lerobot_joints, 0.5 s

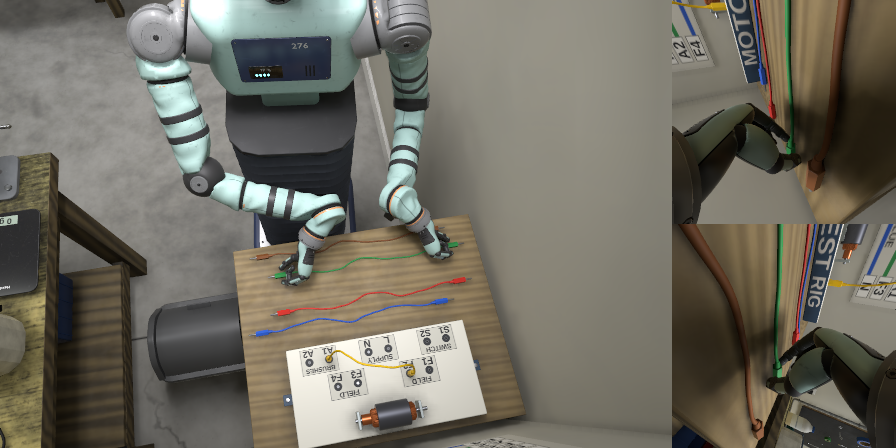R joints 44 2 -75 74 39 -137 101, 413 -37 870, 9 -75 -66, 99 13 0, 12, tips 12 22 105, 13 57 105, 5 36 62. L joints -7 14 -12 109 -17 -88 34, 362 380 869, -9 75 -65, -99 -12 -1, 12, tips 12 -22 104, 12 -57 106, 5 -37 62. Torso joints 360. Base. Camera 715 54 2032, -35 4 -94, 6 100 2
{"right_j1.pos": 43.7, "right_j2.pos": 2.0, "right_j3.pos": -74.6, "right_j4.pos": 73.9, "right_j5.pos": 39.5, "right_j6.pos": -137.3, "right_j7.pos": 100.9, "right_grip.pos": 15, "right_thumb_x.pos": 12.2, "right_thumb_y.pos": 22.2, "right_thumb_z.pos": 104.8, "right_index_x.pos": 12.6, "right_index_y.pos": 57.3, "right_index_z.pos": 105.5, "right_middle_x.pos": 5.4, "right_middle_y.pos": 36.3, "right_middle_z.pos": 61.9, "left_j1.pos": -7.0, "left_j2.pos": 14.1, "left_j3.pos": -12.5, "left_j4.pos": 108.7, "left_j5.pos": -17.0, "left_j6.pos": -87.6, "left_j7.pos": 34.1, "left_grip.pos": 15, "left_thumb_x.pos": 11.6, "left_thumb_y.pos": -22.2, "left_thumb_z.pos": 104.3, "left_index_x.pos": 12.3, "left_index_y.pos": -56.7, "left_index_z.pos": 105.6, "left_middle_x.pos": 5.5, "left_middle_y.pos": -36.7, "left_middle_z.pos": 62.2, "t1.pos": 360.1, "forward.pos": 0.0, "left.pos": 0.0, "turn_left.pos": 0.0}

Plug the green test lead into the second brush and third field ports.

{"right_j1.pos": 43.7, "right_j2.pos": 2.1, "right_j3.pos": -74.6, "right_j4.pos": 74.0, "right_j5.pos": 39.6, "right_j6.pos": -137.1, "right_j7.pos": 100.9, "right_grip.pos": 0, "right_thumb_x.pos": 13.1, "right_thumb_y.pos": 32.6, "right_thumb_z.pos": 103.9, "right_index_x.pos": 13.4, "right_index_y.pos": 46.9, "right_index_z.pos": 105.1, "right_middle_x.pos": 5.4, "right_middle_y.pos": 36.3, "right_middle_z.pos": 61.7, "left_j1.pos": -7.0, "left_j2.pos": 14.2, "left_j3.pos": -12.4, "left_j4.pos": 108.6, "left_j5.pos": -16.6, "left_j6.pos": -87.5, "left_j7.pos": 34.0, "left_grip.pos": 0, "left_thumb_x.pos": 12.7, "left_thumb_y.pos": -28.5, "left_thumb_z.pos": 104.4, "left_index_x.pos": 14.3, "left_index_y.pos": -45.3, "left_index_z.pos": 105.4, "left_middle_x.pos": 5.4, "left_middle_y.pos": -35.9, "left_middle_z.pos": 61.5, "t1.pos": 359.7, "forward.pos": 0.2, "left.pos": 0.0, "turn_left.pos": 0.0}
